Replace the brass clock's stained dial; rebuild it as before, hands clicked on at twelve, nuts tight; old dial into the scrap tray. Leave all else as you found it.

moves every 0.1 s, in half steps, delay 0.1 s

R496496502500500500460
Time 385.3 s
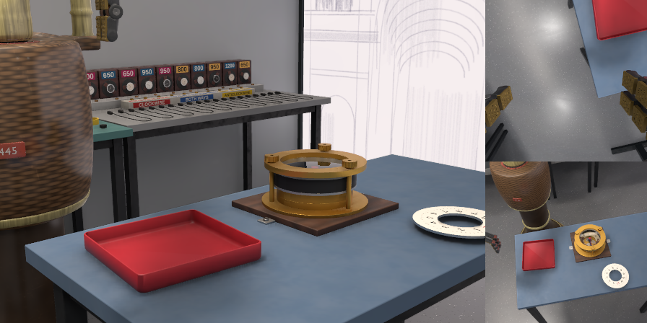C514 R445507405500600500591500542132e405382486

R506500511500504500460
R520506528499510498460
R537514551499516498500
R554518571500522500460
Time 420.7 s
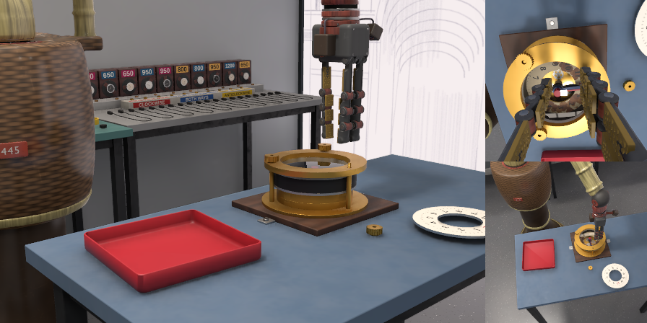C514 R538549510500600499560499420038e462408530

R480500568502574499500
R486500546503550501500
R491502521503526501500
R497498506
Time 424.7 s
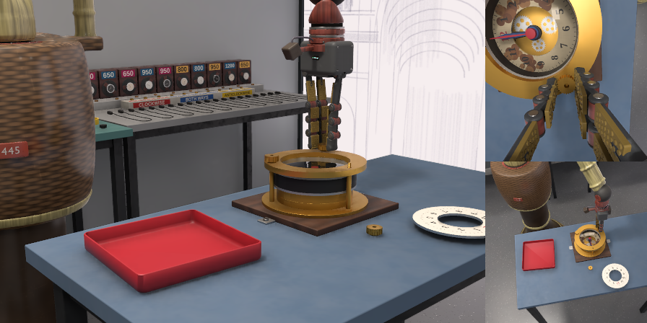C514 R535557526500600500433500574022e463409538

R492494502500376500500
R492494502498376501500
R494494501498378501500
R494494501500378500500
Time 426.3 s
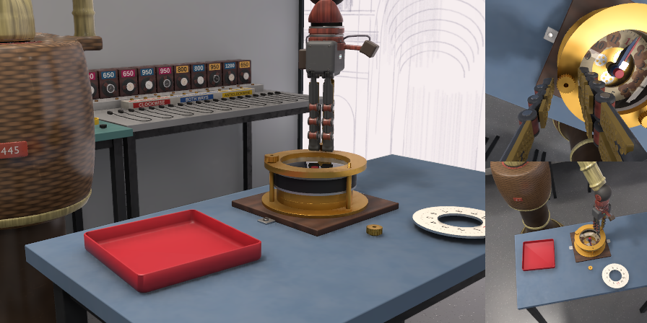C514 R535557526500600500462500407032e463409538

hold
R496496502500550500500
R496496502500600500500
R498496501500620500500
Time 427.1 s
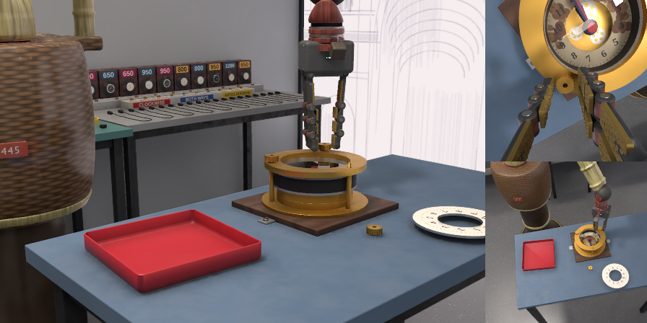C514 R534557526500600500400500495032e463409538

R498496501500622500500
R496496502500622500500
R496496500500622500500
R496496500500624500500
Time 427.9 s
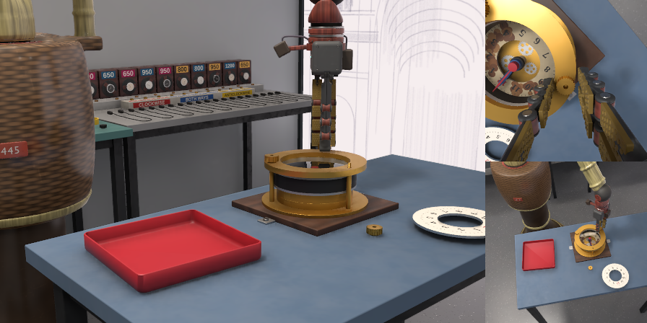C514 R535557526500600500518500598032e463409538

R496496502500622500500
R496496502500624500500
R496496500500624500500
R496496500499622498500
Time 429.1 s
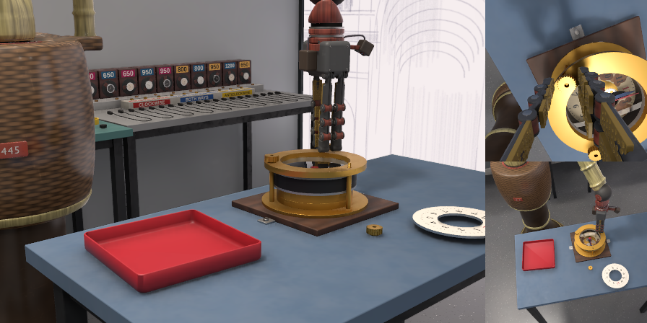C514 R534557526500600499527500404032e463409538

Re518500499
R496496502
hold
hold
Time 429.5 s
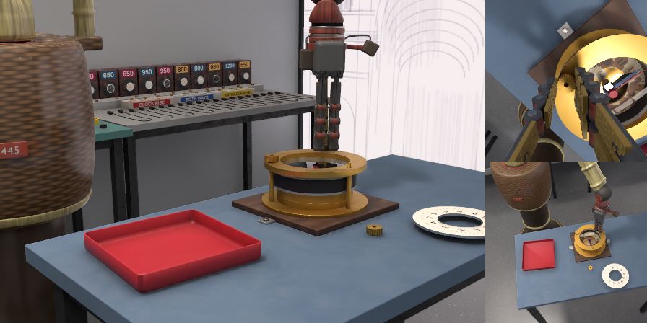C514 R535556526499600500505500400024e464409538

R496496502499500498490
hold
hold
R496496502500450500500
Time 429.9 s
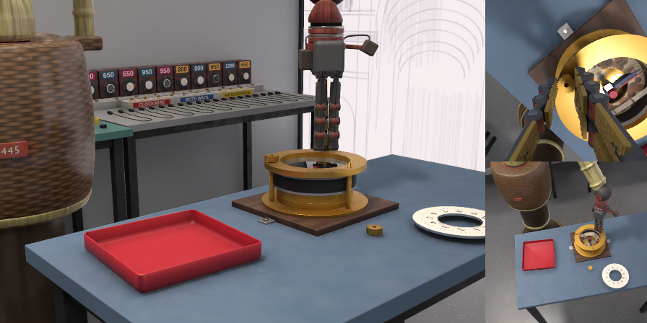C514 R535556526500600499505499400023e463409538

R496496502500400500500
R496496502500380500500
R496496502500378500500
R496496502500378500500
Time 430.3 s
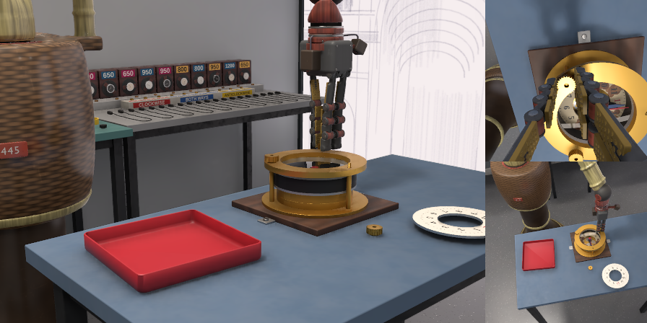C514 R535556526500600499567499426022e463408538

R496496502500378500500
R496496502500378500500
R496496502500378500500
R496496502500378500500
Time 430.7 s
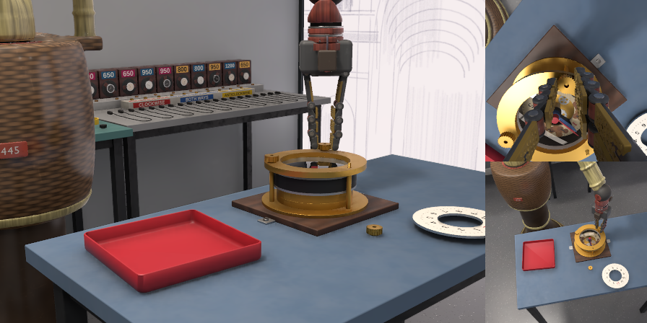C514 R535556526501600500600499506022e463408538

R495496503500376500500
R495496503500376500500
R496496505498378501500
R495496503498378501500
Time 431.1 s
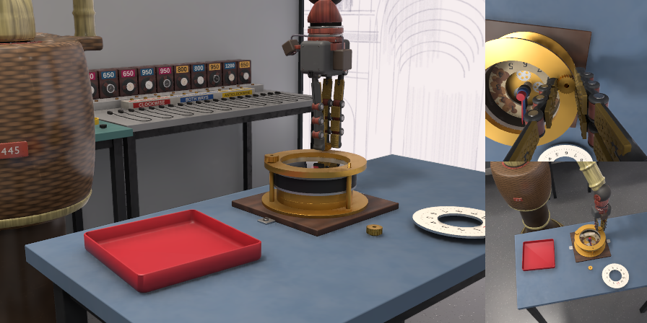C514 R535556526501600500566499575022e463408538

R495496503501378502500
R495496503501378502500
R495496503498378501500
R493496504500378500500
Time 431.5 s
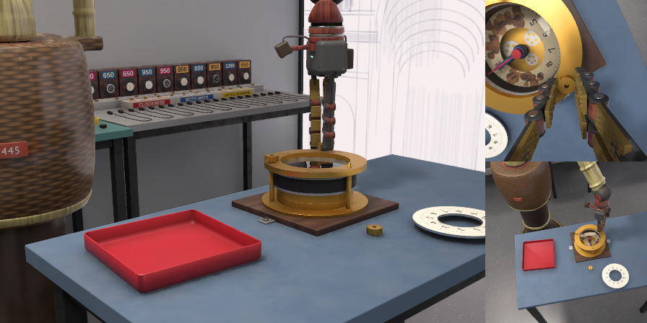C514 R535556526501600500472500596022e463409538

R493496504500378500500
R493496504498376501500
R493496504498376501500
R493496504498378501500
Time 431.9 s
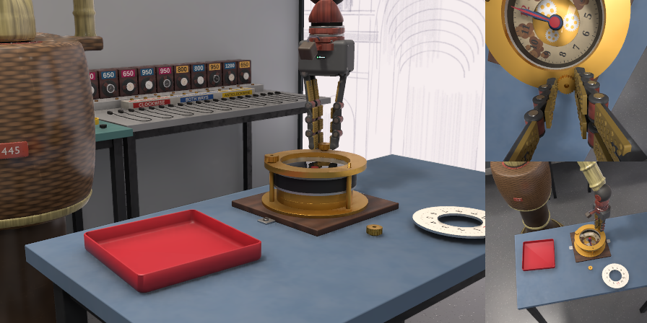C514 R535556526500600500407500538022e463409538

R494496501501378502500
R494496501501378502500
R494496501500378500500
R494496501498378501500
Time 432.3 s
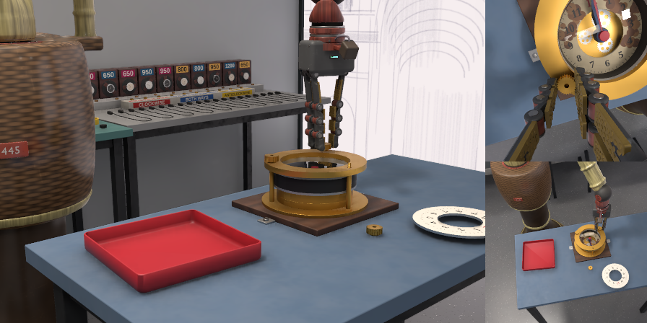C514 R535556526500600500412500452022e463409538

R494496501498384501510
R494496501500424500500
R494496501500470500500
hold
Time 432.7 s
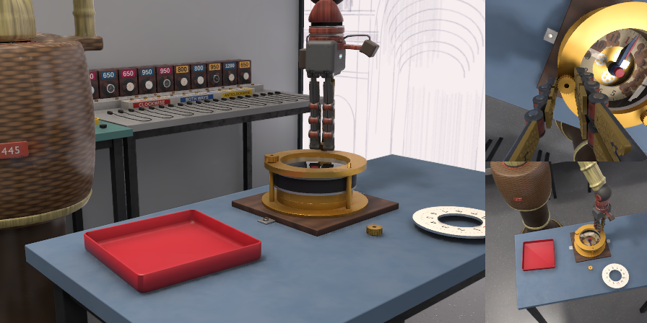C514 R535556526500600500460500408022e463409538

hold
R496496500500500500500
hold
hold
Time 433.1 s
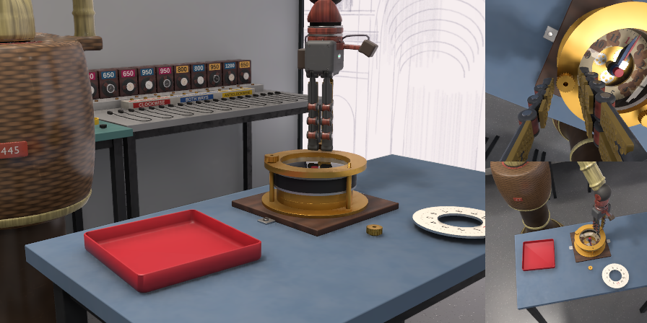C514 R534556526500600500463500407032e463409538

hold
hold
R496494502500550500500
R496494502500600500500
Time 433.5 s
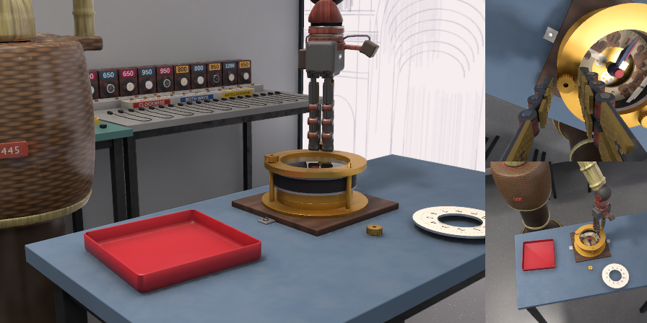C514 R535556526500600500463500407032e463409538

R498496501500622500500
R498496501500622500500
R498496501500622500500
R496496502500624500500
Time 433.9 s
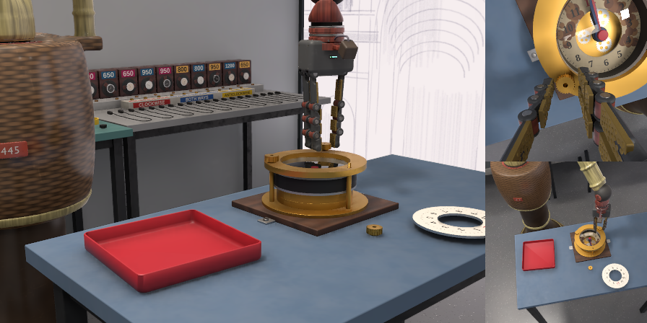C514 R535556526500600500407500462032e463409538

R496496500500624500500
R496496500500622500500
R498496501500622500500
R498496501500622500500
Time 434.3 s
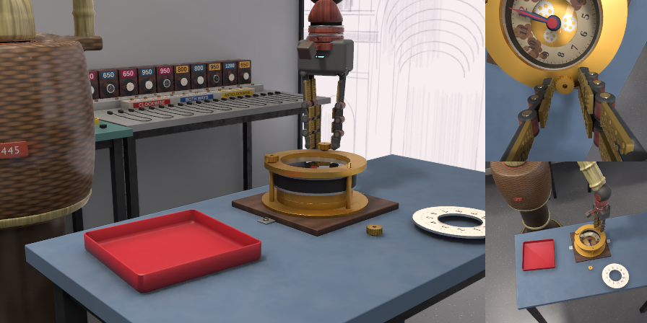C514 R534556526500600500419500558032e463409538

R496496502500622500500
R496496502500624500500
R496496502500624500500
R497496499500622500500
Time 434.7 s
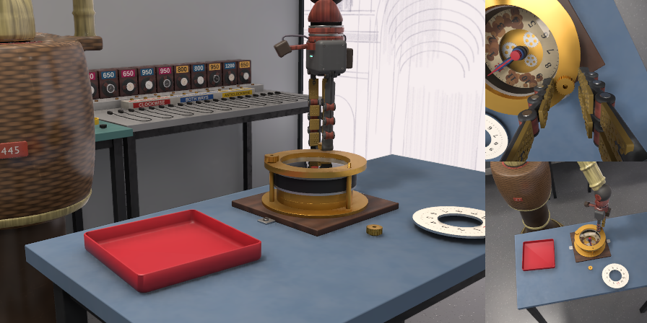C514 R535556526500600500496500600032e463409538

R497496499500622500500
R496496502500624500500
R496496502500624500500
R496496502500622500500
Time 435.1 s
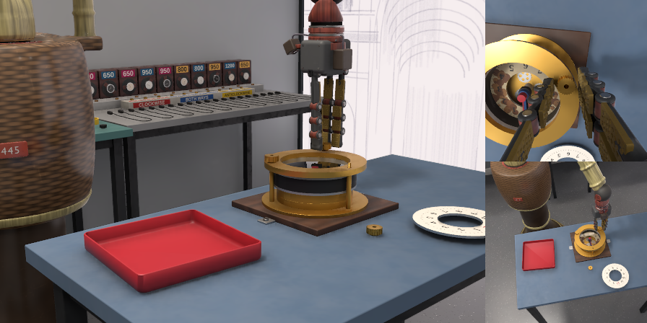C514 R535556526500600500576500565032e463409538

R496496500499622498500
R496498500499622498500
R496496502500622500500
R498496501500624500500
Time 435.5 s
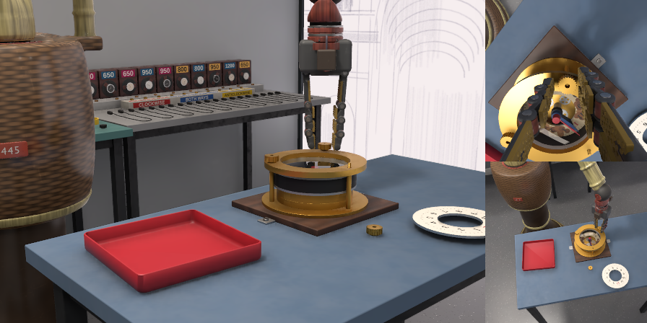C514 R534556526500600499598500482032e463409538

R498496501500624500500
R496496502500622500484
R496496502499622498500
R496496502499614498500
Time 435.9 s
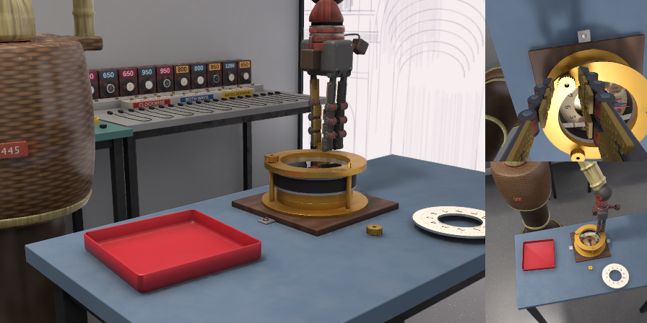C514 R535556526499600500547500412032e463409538

R496496500500572500500
R497496499500528500500
hold
Re514500497
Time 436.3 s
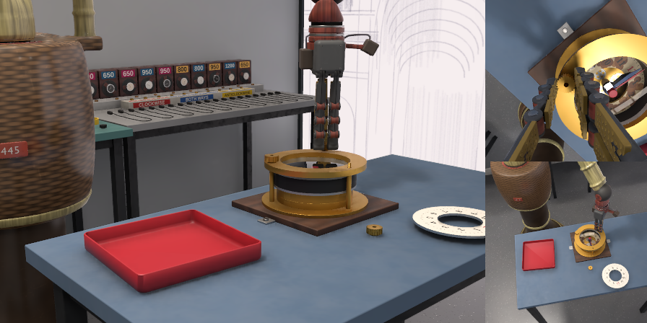C514 R535556526499600500505500400023e463409538

R496496502500500500492
hold
hold
R496496502500450500500
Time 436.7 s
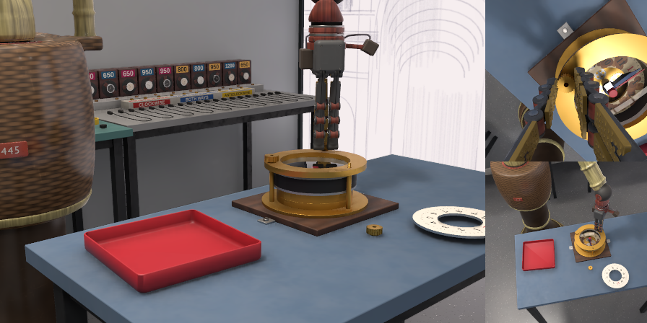C514 R535556526499600500505500400022e463408538

R496496502500400500500
R496496502500378500500
R496496502500376500500
R497496504500376500500
